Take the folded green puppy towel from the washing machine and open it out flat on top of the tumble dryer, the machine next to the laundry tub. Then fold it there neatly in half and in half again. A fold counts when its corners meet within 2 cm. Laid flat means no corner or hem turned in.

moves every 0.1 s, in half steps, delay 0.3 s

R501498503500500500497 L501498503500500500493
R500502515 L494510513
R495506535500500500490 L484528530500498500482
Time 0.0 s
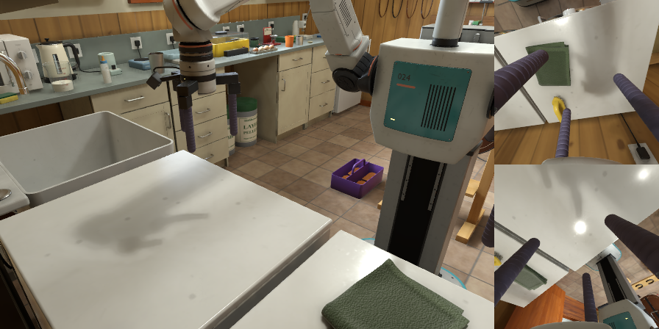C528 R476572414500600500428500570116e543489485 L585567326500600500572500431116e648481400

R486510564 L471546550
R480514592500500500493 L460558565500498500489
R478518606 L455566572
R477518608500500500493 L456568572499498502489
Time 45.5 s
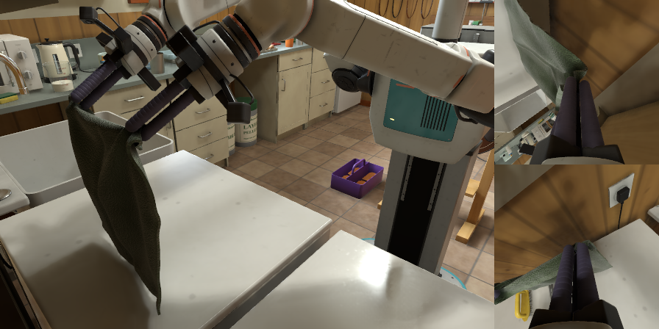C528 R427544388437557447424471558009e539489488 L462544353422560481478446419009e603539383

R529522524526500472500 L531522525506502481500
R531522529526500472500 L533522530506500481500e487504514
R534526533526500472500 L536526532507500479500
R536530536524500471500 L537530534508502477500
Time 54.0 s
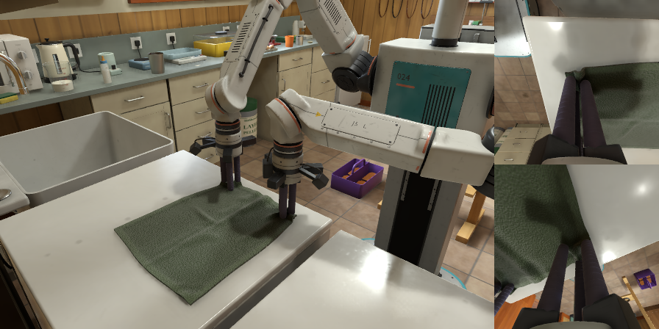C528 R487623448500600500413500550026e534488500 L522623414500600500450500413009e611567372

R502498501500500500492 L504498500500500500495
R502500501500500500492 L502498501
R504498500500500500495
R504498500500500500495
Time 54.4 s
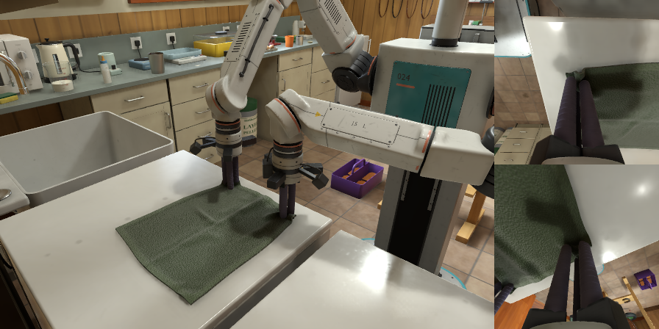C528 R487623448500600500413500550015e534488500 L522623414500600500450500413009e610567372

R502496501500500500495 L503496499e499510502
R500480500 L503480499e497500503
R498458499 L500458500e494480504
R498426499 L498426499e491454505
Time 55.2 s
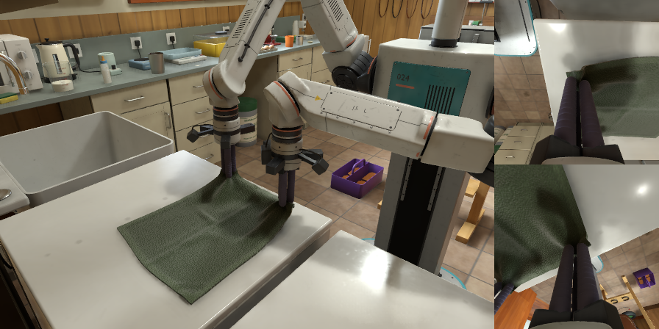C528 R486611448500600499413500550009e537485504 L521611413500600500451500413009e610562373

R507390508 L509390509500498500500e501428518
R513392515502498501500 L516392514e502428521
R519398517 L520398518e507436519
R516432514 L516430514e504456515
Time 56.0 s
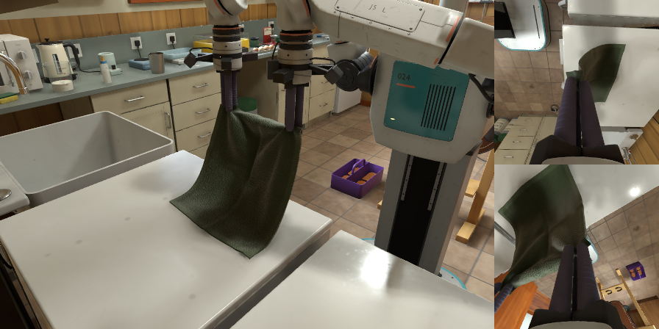C528 R489568452499600499412500548009e554474519 L524568417500600500452500412009e611531379

R508480506e493502510 L510480507
R513484506501500498500e474510523 L508482506
R514488504e442524551 L507484503
R507486503e423538568 L505484502
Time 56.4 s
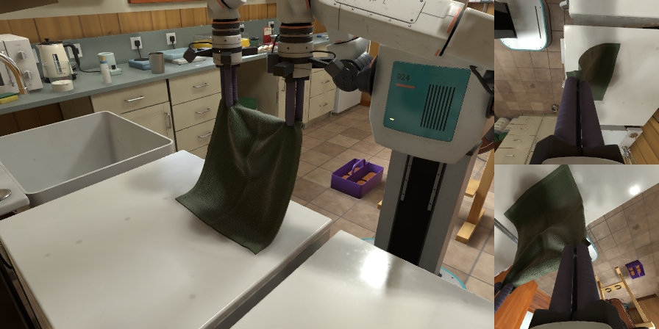C528 R489565452500600500412500548009e555474521 L524565418500600500452500412009e611528380

R501480507499500502500e428542562 L506482505
R502476505e456530539 L506482505
R507478503e477516516 L509482504
R512480503e481514513 L512480503
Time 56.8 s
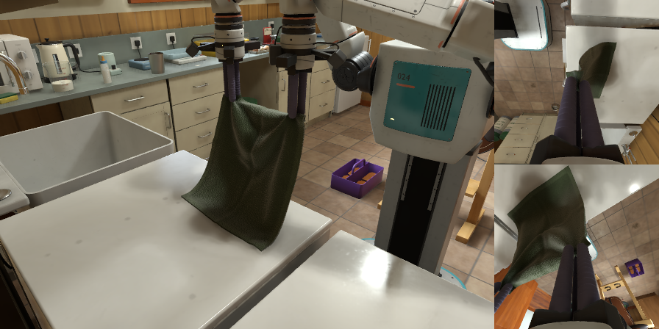C528 R491562453501600500412501548009e545478533 L525561419500600500452500412009e612525380

R517474512e465532535 L517472510
R521464521e454544549 L521464521
R523460526e458544545 L524462529
R525460527e467538535 L525460527
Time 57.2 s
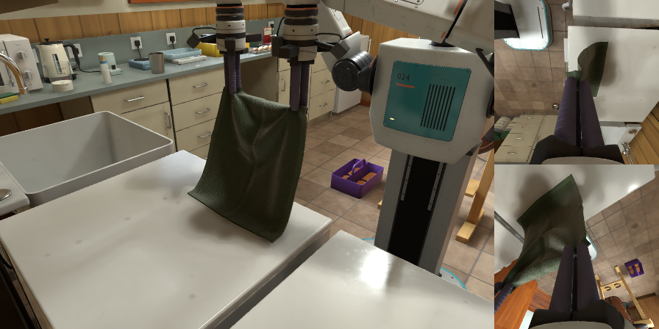C528 R492557454500600500412500548009e538483540 L527557420500600500452500412009e612523381

R536466532e464548541 L534466531
R549472542e460560550 L547472541
R551478552e462564551 L554478551
R545488547e469556539 L547488547
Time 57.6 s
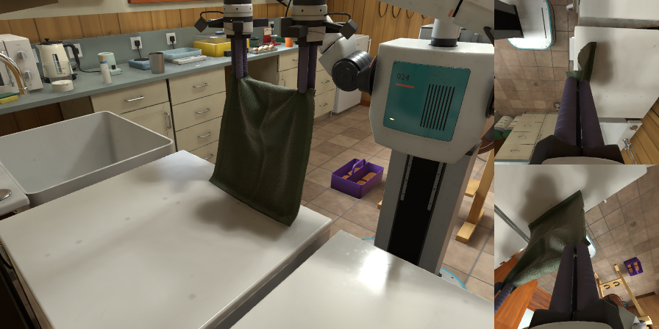C528 R496549460500600499412500548009e530492552 L532549426500600500452500412009e615516383

R536502536e480544526 L535500535
R522506519e488524512 L521504516
hold
hold
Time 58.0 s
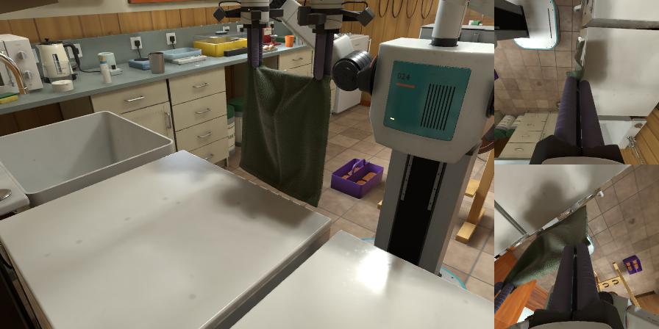C528 R506546470499600499412500548009e523506563 L542546436500600499452499412009e620510383

hold
hold
hold
L501498503
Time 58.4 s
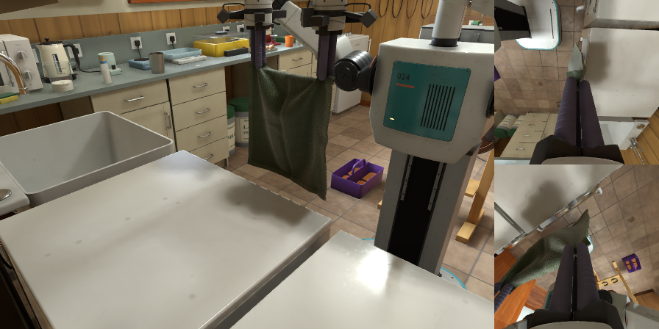C528 R508547471500600500412500548009e521509565 L543547437500600500452500412009e621510383

hold
L502498501
hold
R504496500499500502500
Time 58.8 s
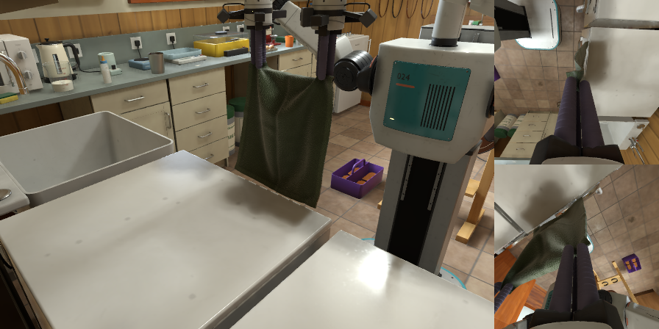C528 R508547472500600500412500548009e521509565 L543547437500600500452500412009e620510383

hold
hold
hold
hold
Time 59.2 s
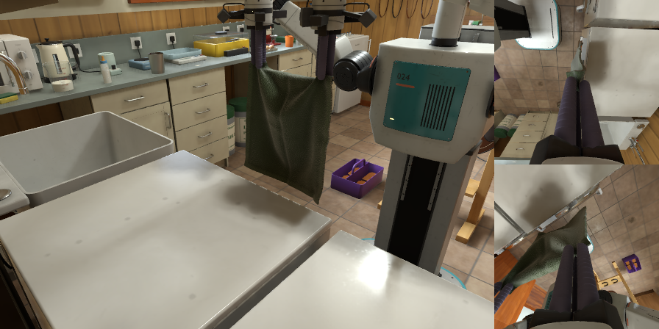C528 R508547471500600500412500548009e522509565 L543547437500600500452500412009e620510383

hold
hold
hold
hold
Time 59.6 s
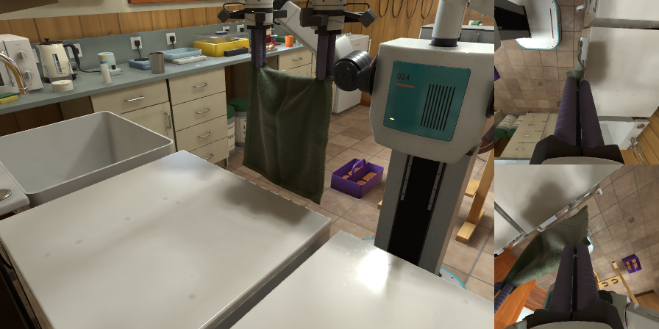C528 R508547471500600500412500548009e522509565 L543547437500600500452500412009e620510383

hold
hold
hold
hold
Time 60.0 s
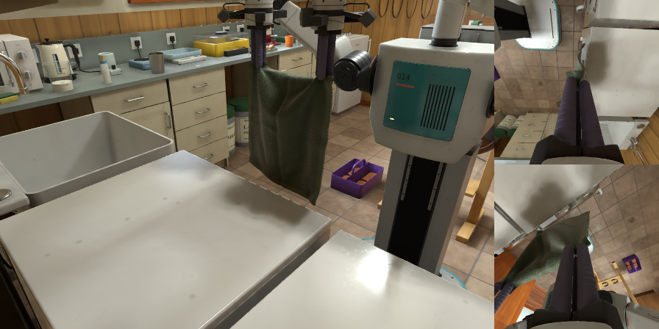C528 R508547471500600500412500548009e522509565 L543547438500600500452500412009e620510383

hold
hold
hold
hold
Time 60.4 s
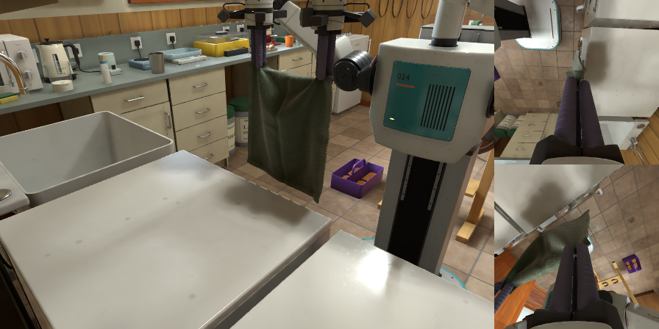C528 R508547471500600500412500548009e522509565 L543547438500600500452500412009e620510383

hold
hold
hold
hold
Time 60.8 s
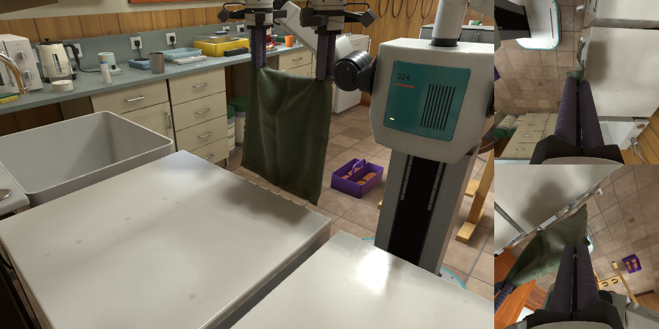C528 R508547471500600500412500548009e522509565 L543547438500600500452500412009e620510383

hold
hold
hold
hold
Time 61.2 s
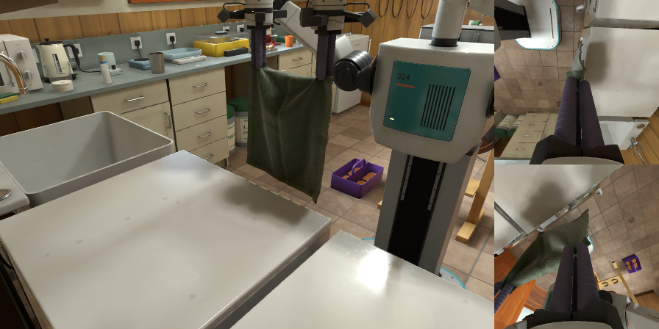C528 R508547471500600500412500548009e522509565 L543547438500600500452500412009e620510383

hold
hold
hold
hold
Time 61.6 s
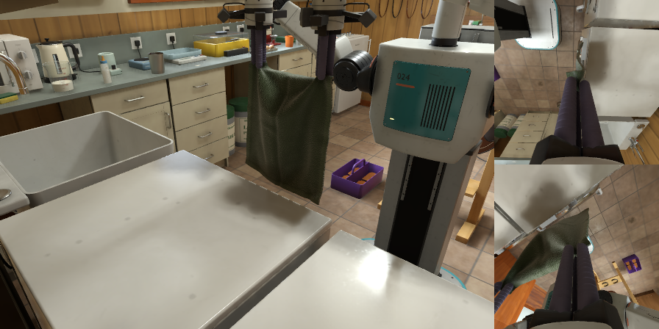C528 R508547471500600500412500548009e522509565 L543547438500600500452500412009e620510383

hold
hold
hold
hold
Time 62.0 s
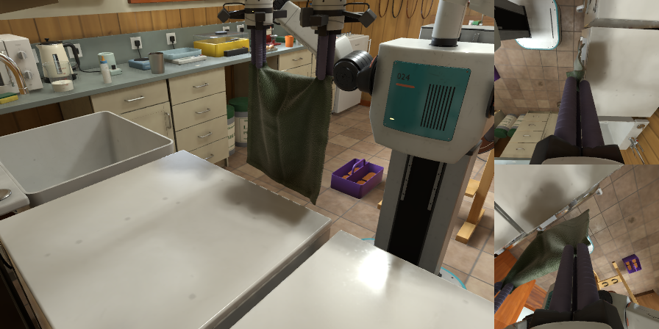C528 R508547471500600500412500548009e522509565 L543547438500600500452500412009e620510383

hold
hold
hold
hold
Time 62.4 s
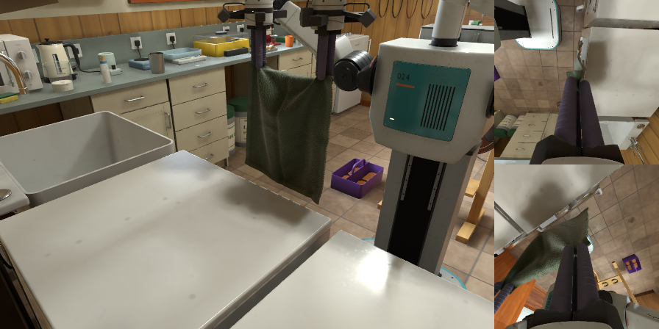C528 R508547471500600500412500548009e522509565 L543547438500600500452500412009e620510383

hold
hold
R501510498 L502510496
R495524491e480520491 L495524491
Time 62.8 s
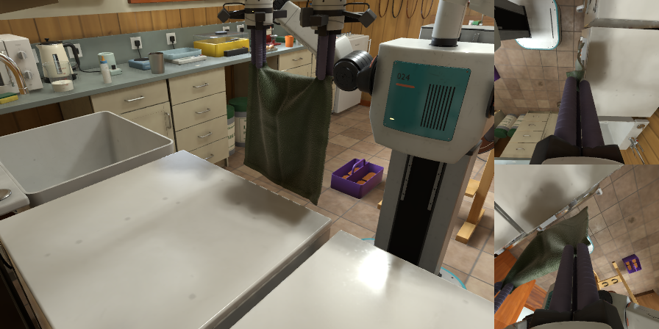C528 R508547471500600500412500548009e522509565 L543547438500600500452500412009e620510383

R477546472e469524477 L477546472
R457558454e465518460 L458558452e473558481
R439544435e470502440 L439544435e469554490
R431520425e475490425 L431520425e467540505
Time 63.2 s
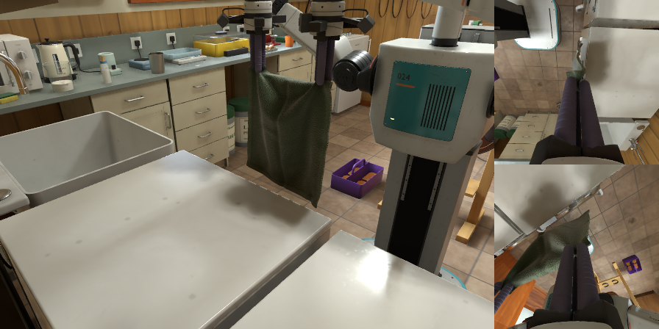C528 R506551470500600500412500548009e520511565 L542550436500600500452500412009e620512382

R430506422e478488418 L432508423e465532515
R432504423e480492414 L432506423e462530522
R433508426e482498413 L433508426498500504500e458530529
R434510427e483504411 L434510428e456530535
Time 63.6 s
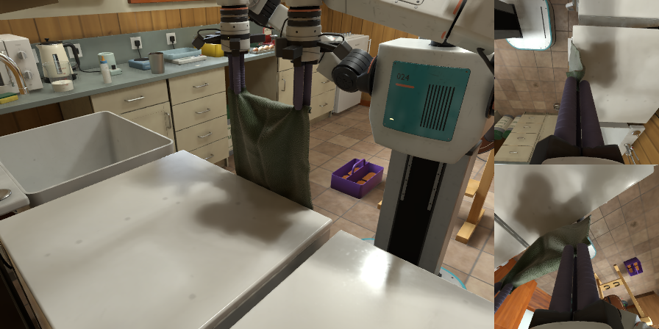C528 R492559455501600501412500548009e513511552 L527559421501600501452501412009e613522381

R434522428e483512411 L434520428497500507500e456536535
R434534428e482520409 L434534428498500510500e457544531
R437548430e483532411 L439548431497500512500e466548522
R442558434e484538414 L444558435497500516500e475548513
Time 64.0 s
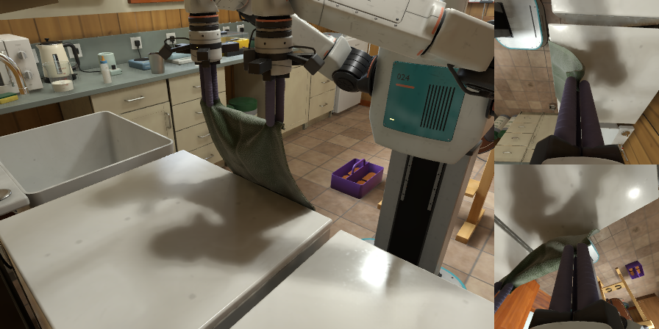C528 R476562439501600501412500548009e509510533 L511562405500600501452501412009e605528387

R446562440e486544419 L446564440496500518500e483548508
R449562444e490548421 L449562444495500520500e486544502
R451562447e494550421 L453560448495500522500
R457560450497500503500e498554422 L456560452496500523500
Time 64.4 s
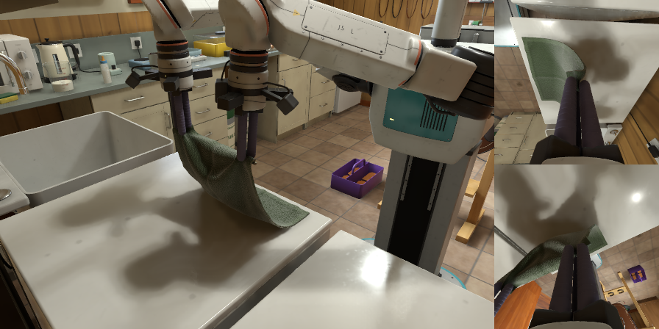C528 R462575424501600501412500548009e506515514 L497575390492600500452496412009e597538392

R458560452 L458560452496500523500
R459558455498500504500 L460558453495500522500
R470542465 L470540465494500517500
R485522480498500504500 L485520480497500512500
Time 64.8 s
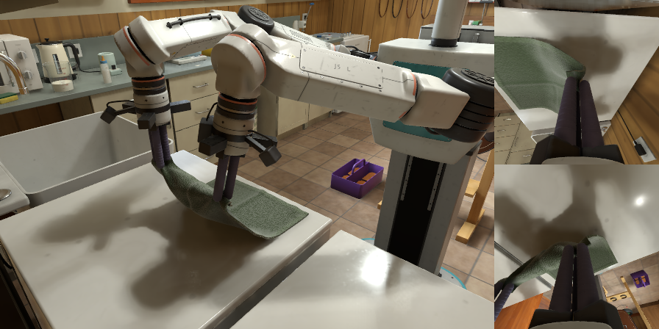C528 R451589412501600500412501548009e505526498 L486590378478598498453488413009e596547390

R496506494 L496504494
hold
hold
hold
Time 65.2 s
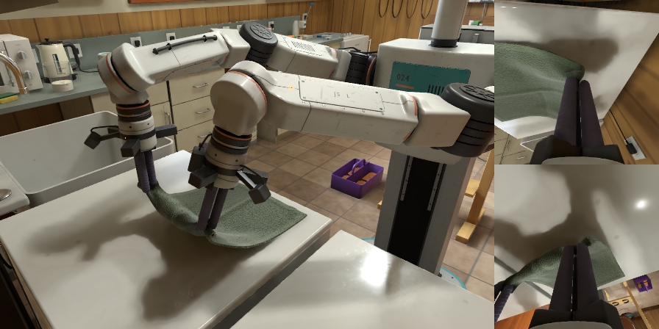C528 R444598406499600499413500548009e506535485 L479598371468595495455481413009e597553388

hold
hold
hold
R514494517 L516496518502498495500
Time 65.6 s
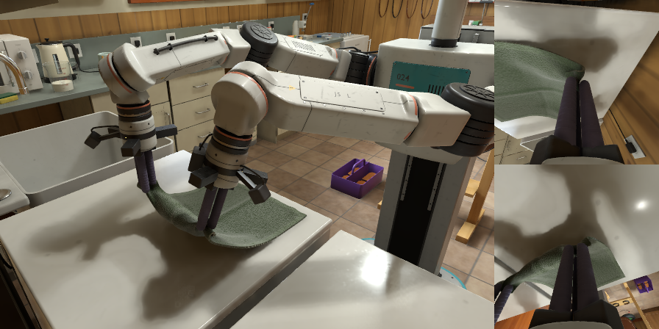C528 R444598406499600499412500548009e506535485 L479598372468595495455480413009e597553388

R525494533 L527494532503498488500
R534492546500498500500 L537492545502500481500
R540492553501498498500e483484567 L543494555504500477500e480498526
R544494557e484488570 L548496559504498476500e485502524
